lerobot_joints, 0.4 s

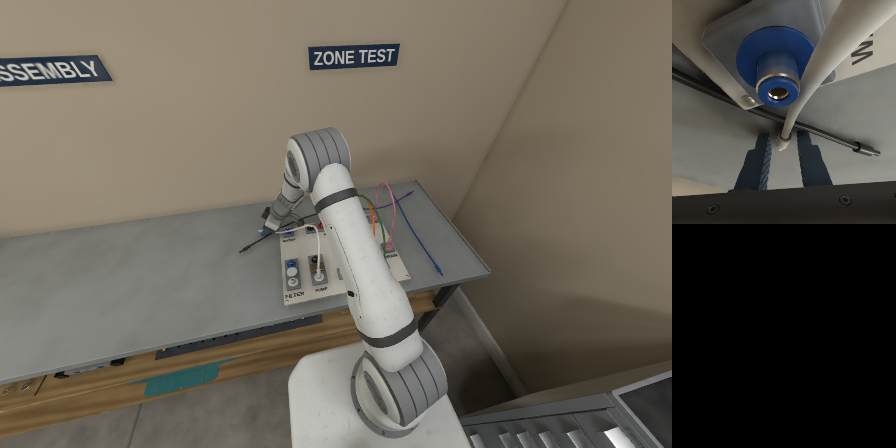R joints -15 45 97 64 33 70, 652 272 17, 19 55 -81, -95 33 0, 24. Torso joints 462. Base. Head -13 46. Camera 2 132 675, 68 -16 -72, -22 -97 0
{"j1.pos": -15.2, "j2.pos": 45.5, "j3.pos": 96.6, "j4.pos": 63.7, "j5.pos": 32.7, "j6.pos": 70.4, "grip.pos": 22, "t1.pos": 462.2, "forward.pos": 0.0, "left.pos": 0.0, "turn_left.pos": 0.0, "pan.pos": -12.9, "tilt.pos": 45.9}

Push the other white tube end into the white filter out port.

{"j1.pos": -15.2, "j2.pos": 45.7, "j3.pos": 96.5, "j4.pos": 63.9, "j5.pos": 32.7, "j6.pos": 70.2, "grip.pos": 0, "t1.pos": 461.9, "forward.pos": -0.1, "left.pos": 0.0, "turn_left.pos": 0.0, "pan.pos": -12.9, "tilt.pos": 46.0}
